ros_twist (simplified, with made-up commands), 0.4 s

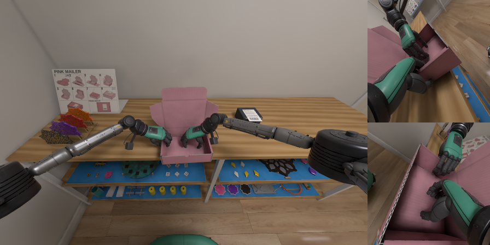R 523 -43 17, 3 0 -100, 16 99 0, 52, tips 15 13 124, 21 80 125, 4 81 125, -13 81 122, -27 83 109. L 525 112 24, 15 -12 -98, -8 99 -14, 13, tips 16 -43 121, 21 -70 125, 4 -71 124, -12 -71 121, -27 -71 109. Base. Head 0 37. Camera 120 1 547, 75 0 -67, 0 -100 0

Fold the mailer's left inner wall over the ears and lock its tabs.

right_twist: {linear: {x: 0.000, y: 0.000, z: 0.000}, angular: {x: 0.00, y: 0.00, z: 0.00}}
right_gripper: {position: 0.037}
right_thumb: {thumb_x: 0.000, thumb_y: 0.000, thumb_z: 0.000}
right_index: {index_x: 0.000, index_y: 0.000, index_z: 0.000}
right_middle: {middle_x: 0.000, middle_y: 0.000, middle_z: 0.000}
right_ring: {ring_x: 0.000, ring_y: 0.000, ring_z: 0.000}
right_little: {little_x: 0.000, little_y: 0.000, little_z: 0.000}
left_twist: {linear: {x: 0.000, y: 0.000, z: -0.001}, angular: {x: 0.00, y: 0.00, z: 0.00}}
left_gripper: {position: 0.000}
left_thumb: {thumb_x: 0.000, thumb_y: 0.000, thumb_z: 0.000}
left_index: {index_x: 0.000, index_y: 0.000, index_z: 0.000}
left_middle: {middle_x: 0.000, middle_y: 0.000, middle_z: 0.000}
left_ring: {ring_x: -0.001, ring_y: 0.003, ring_z: 0.000}
left_little: {little_x: -0.002, little_y: 0.006, little_z: 0.000}
cmd_vel: {linear: {x: 0.000, y: 0.000}, angular: {z: 0.000}}
head: {pan: 0.00, tilt: 0.00}
